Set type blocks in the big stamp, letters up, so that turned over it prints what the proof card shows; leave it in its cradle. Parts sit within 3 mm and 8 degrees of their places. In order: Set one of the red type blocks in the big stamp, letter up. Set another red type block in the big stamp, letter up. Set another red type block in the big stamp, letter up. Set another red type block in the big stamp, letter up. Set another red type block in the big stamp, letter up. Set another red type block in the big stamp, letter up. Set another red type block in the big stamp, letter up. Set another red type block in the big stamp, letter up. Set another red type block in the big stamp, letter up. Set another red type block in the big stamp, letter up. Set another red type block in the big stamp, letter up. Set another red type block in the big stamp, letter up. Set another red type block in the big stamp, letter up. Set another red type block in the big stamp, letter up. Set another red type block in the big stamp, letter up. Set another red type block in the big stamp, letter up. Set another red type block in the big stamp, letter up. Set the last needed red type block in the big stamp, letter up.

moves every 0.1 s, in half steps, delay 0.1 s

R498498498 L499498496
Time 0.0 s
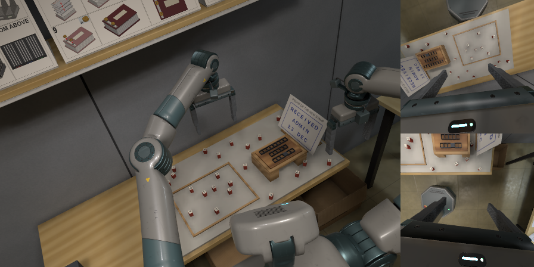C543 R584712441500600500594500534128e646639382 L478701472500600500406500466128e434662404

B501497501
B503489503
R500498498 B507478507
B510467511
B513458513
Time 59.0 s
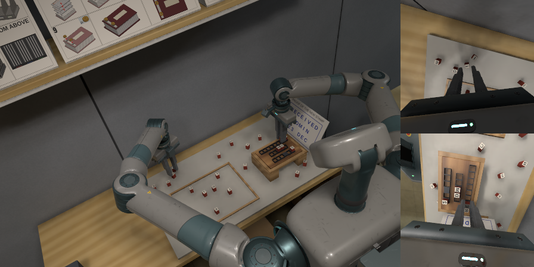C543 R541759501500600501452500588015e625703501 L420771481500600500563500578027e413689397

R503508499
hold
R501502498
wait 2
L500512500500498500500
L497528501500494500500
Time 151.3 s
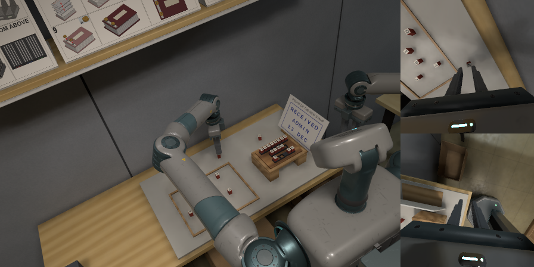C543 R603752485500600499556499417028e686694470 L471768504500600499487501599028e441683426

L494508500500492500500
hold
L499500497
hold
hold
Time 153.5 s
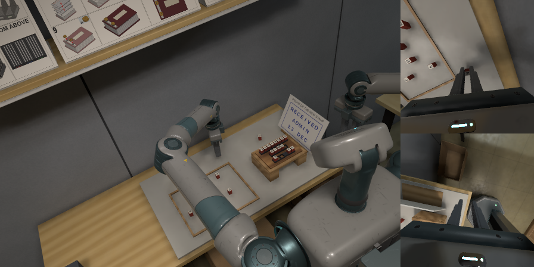C543 R603752485500600499556499417028e686694470 L472772504500600500490500599015e441684426

L577440468500600500500
L590448461500616500500
L597450459499622497500
L597452457499626497500
L597454457498626499500
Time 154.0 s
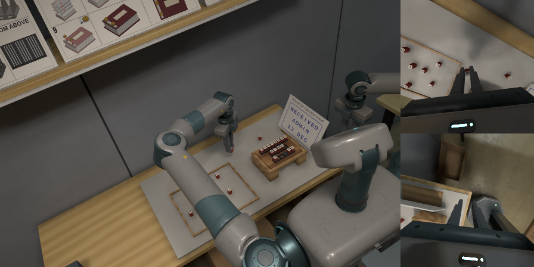C543 R603752485500600499556499417028e686694470 L489762497500600500560500580015e443679426

L597456457500626500500
L599460458500626500500e533484516
L602466456498626499500e534488517
L602472454498626499500e543492524
L604478455498626499500
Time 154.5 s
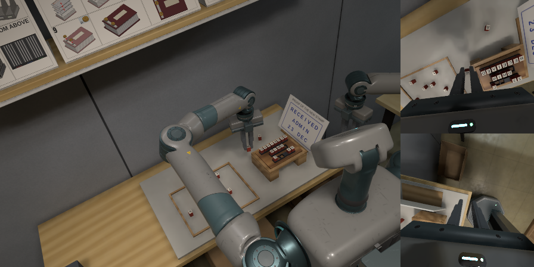C543 R603752485500600499556499417028e686694470 L508754489499600500600501506015e449675429

L604480455499628497500
L604482455499628497500
L602484456501624498500
L590496461500610500500
L575510467500590500500
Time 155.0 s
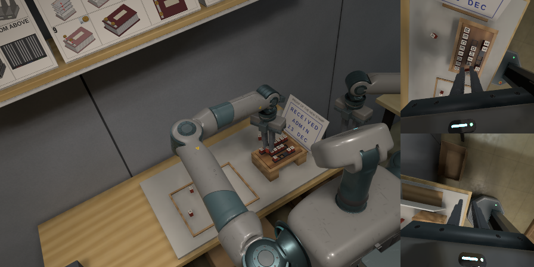C543 R603752485500600499556499417028e686694470 L527751482500600500575500434015e456675433

L549526478500560500500
L528534486501534498500
L511530491
L504520495501506498500
hold
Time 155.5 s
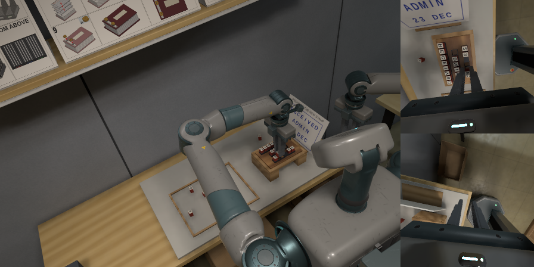C543 R603752485500600499556499417028e686694470 L535756478500600500549500413015e461680436

hold
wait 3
L499500497
L501504498
L501508498
L501510498
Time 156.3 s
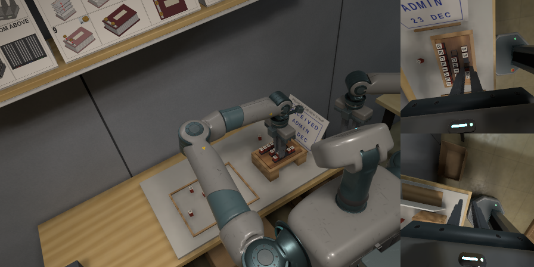C543 R603752485500600499556499417028e686694470 L535758479500600500548500413015e462681437

L499510497
L499510497
L499514497
L499510497
hold
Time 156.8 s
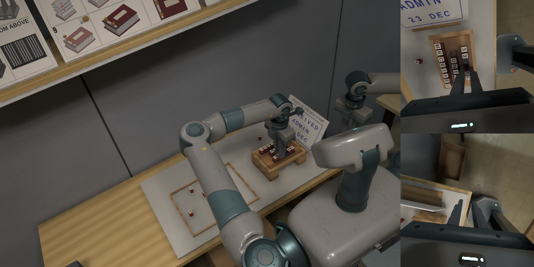C543 R603752485500600499556499417028e686694470 L535760479500600500548500413015e462682437

hold
hold
hold
L499500497500500500515
L499500497500500500507
hold
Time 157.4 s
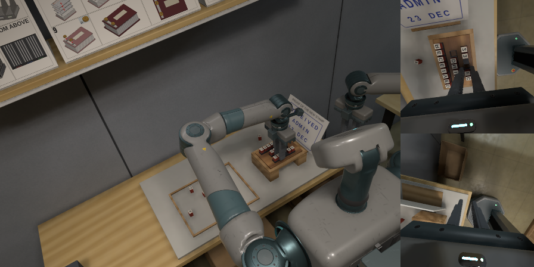C543 R603752485500600499556499417028e686694470 L535761478500600500548500413027e461683437

hold
L501490496
L501474496
L495464496
L487464496
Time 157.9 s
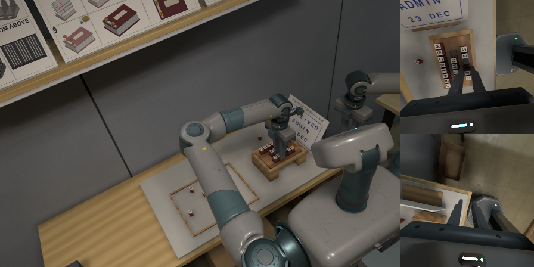C543 R603752485500600499556499417028e686694470 L535758478500600500548500413022e461681437

L461474490500502500500
L428484484500504500500
L390494476500506500500e412496454
L358506470500506500500e391504439
L341516467500506500500e379510424
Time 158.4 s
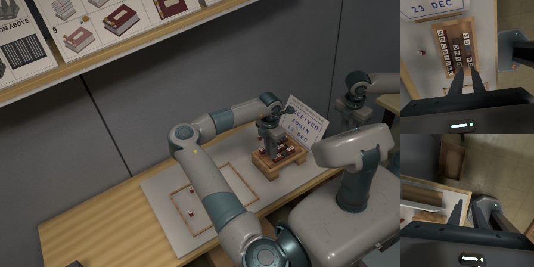C543 R603752485500600499556499417028e686694470 L521755476500600501546501411022e449679430

L333520465500506500500
L329522463499506502503
L329524463497508501500
L329524463497508501500
L329524463498508499500
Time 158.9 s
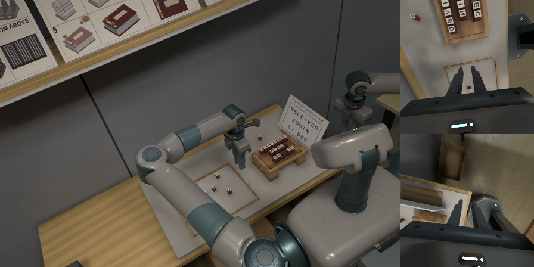C543 R603752485500600499556499417028e686694470 L487760470500600500542500409025e425683412

L327524463500506500503e413520395
L327524465500506500500
L331524464499506502500
L341526465499506502500
L365528470499506502500
